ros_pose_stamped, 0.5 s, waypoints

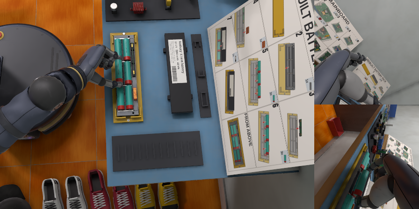R 497 -223 44, 77 3 -64, -4 100 0, 41, tips 15 8 125, 15 82 125, 7 45 63, -10 43 56, -22 42 51. L 503 59 348, 46 -89 7, -89 -45 3, 96, tips 15 12 123, 21 -106 124, 4 -106 125, -13 -107 122, -28 -104 102. Base. Camera 538 -544 808, 7 28 -96, 100 -3 7
right_pose: {position: {x: 0.4968, y: -0.2234, z: 0.0443}, orientation: {x: -0.016, y: 0.906, z: 0.008, w: 0.422}}
right_gripper: {position: 0.0409}
right_thumb: {thumb_x: 0.0153, thumb_y: 0.0075, thumb_z: 0.1245}
right_index: {index_x: 0.0152, index_y: 0.0821, index_z: 0.1252}
right_middle: {middle_x: 0.0066, middle_y: 0.0447, middle_z: 0.0626}
right_ring: {ring_x: -0.0104, ring_y: 0.0432, ring_z: 0.0556}
right_little: {little_x: -0.0220, little_y: 0.0420, little_z: 0.0507}
left_pose: {position: {x: 0.5026, y: 0.0586, z: 0.3478}, orientation: {x: 0.588, y: -0.348, z: 0.618, w: 0.389}}
left_gripper: {position: 0.0960}
left_thumb: {thumb_x: 0.0150, thumb_y: 0.0120, thumb_z: 0.1231}
left_index: {index_x: 0.0211, index_y: -0.1057, index_z: 0.1242}
left_middle: {middle_x: 0.0039, middle_y: -0.1062, middle_z: 0.1253}
left_ring: {ring_x: -0.0126, ring_y: -0.1069, ring_z: 0.1215}
left_little: {little_x: -0.0282, little_y: -0.1044, little_z: 0.1022}
base: {forward: 0.0000, left: 0.0000, turn_left: 0.000}

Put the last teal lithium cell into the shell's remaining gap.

right_pose: {position: {x: 0.4976, y: -0.2230, z: 0.0354}, orientation: {x: -0.021, y: 0.908, z: 0.007, w: 0.419}}
right_gripper: {position: 0.0258}
right_thumb: {thumb_x: 0.0158, thumb_y: 0.0196, thumb_z: 0.1235}
right_index: {index_x: 0.0159, index_y: 0.0712, index_z: 0.1242}
right_middle: {middle_x: 0.0066, middle_y: 0.0447, middle_z: 0.0625}
right_ring: {ring_x: -0.0106, ring_y: 0.0435, ring_z: 0.0553}
right_little: {little_x: -0.0216, little_y: 0.0419, little_z: 0.0508}
left_pose: {position: {x: 0.5026, y: 0.0586, z: 0.3477}, orientation: {x: 0.588, y: -0.348, z: 0.618, w: 0.389}}
